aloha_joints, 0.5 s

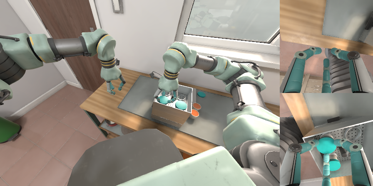R joints 85 54 -71 128 -131 130 -69, 384 -245 904, 0 0 -100, 11 -99 0, 47, tips 0 -31 146, 27 16 147, -27 16 146. L joints 107 12 -100 88 -104 102 -46, 497 3 933, 0 0 -100, 2 -100 0, 31, tips 0 23 146, 21 -12 147, -20 -12 146. Torso joints 262. Base. Camera 103 -24 1297, 66 -19 -73, -28 -96 0
[1.873, 0.204, -1.746, 1.534, -1.824, 1.782, -0.811, 0.21, 0.000, 0.023, 0.146, 0.021, -0.012, 0.147, -0.020, -0.012, 0.146, 1.476, 0.942, -1.236, 2.235, -2.281, 2.273, -1.209, 0.33, 0.000, -0.031, 0.146, 0.027, 0.016, 0.147, -0.027, 0.016, 0.146, 0.262, 0.000, 0.000, 0.000]

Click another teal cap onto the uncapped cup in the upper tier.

[1.871, 0.201, -1.749, 1.525, -1.823, 1.782, -0.818, 0.22, 0.000, 0.023, 0.146, 0.021, -0.012, 0.146, -0.020, -0.011, 0.146, 1.453, 0.942, -1.232, 2.232, -2.296, 2.268, -1.215, 0.20, 0.000, -0.024, 0.144, 0.018, 0.010, 0.143, -0.017, 0.010, 0.143, 0.262, 0.000, 0.000, 0.000]
